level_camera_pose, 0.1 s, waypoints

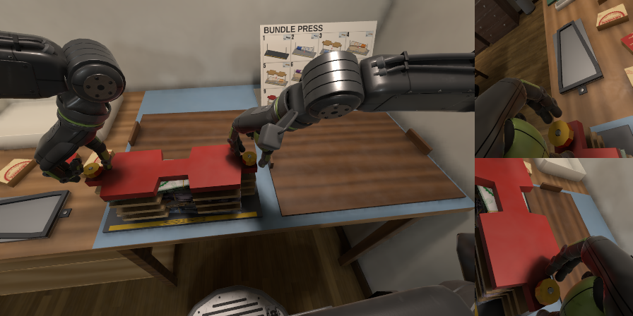R 27 330 292, -1 100 0, -76 -1 64, 42, tips 12 17 125, 24 74 126, 6 74 125, -10 40 66, -21 39 60. L -301 331 254, 0 100 2, 94 0 35, 43, tips 16 -16 125, 23 -74 125, 6 -74 125, -10 -40 67, -22 -39 60. Base. Head -10 49. Camera 495, 0 76 65, 100 0 0
R507583323499600500424499564042t500500500i500500500m500500500r500500500l500500500 L425583313500600502594500535043t500500500i500500500m500500500r500500500l500500500 B500500500 E500500

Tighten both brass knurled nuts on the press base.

R507583323499600500424500565042t502500500r500501499l500500499 L425583314500600501594500535042t498498500i500499500l501500500
